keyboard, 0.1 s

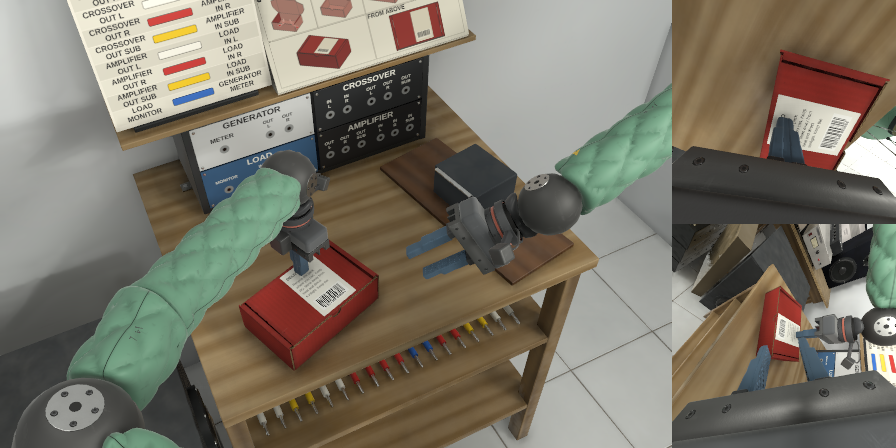R 88 794 665, -85 52 -2, -52 -84 15, 40. L -114 890 743, 0 100 0, 71 0 -70, 0. Base. Camera 968, -4 73 69, 100 6 0

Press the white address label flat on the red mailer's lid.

R> s1 L> d16 f1 s17
